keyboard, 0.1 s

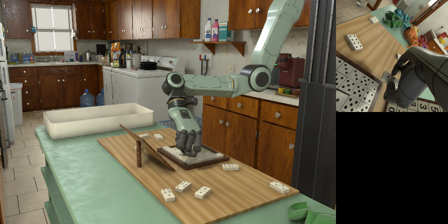R 61 378 988, -13 99 -6, 44 1 -90, 10, tips 22 35 129, 24 75 131, 8 54 76, -13 51 67. Camera 446, 0 22 98, 100 0 0

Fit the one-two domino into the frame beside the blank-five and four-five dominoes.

> r1 w7 e4 x10
